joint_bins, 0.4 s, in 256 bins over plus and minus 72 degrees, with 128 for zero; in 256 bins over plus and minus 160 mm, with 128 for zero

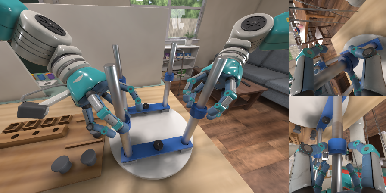R joints 51 63 -65 108 -57 67 50, 322 -172 1010, -42 62 -66, -85 -2 53, 64, tips 0 -39 123, 39 0 123, 0 39 123, -38 0 123. L joints 98 37 -120 106 -3 30 112, 308 12 1009, -42 -63 -65, -34 77 -53, 64, tips 0 39 123, 38 0 123, 0 -38 123, -40 0 123. Torso joints 563. Base. Head -8 36. Camera 163 -12 1173, 80 -11 -59, -14 -99 0

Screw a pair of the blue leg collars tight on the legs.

137 115 124 113 128 154 108 129 128 128 128 128 128 128 128 128 128 128 128 128 128 130 128 133 131 119 130 130 128 128 128 128 128 128 128 128 128 128 128 128 128 128 128 128 128 128
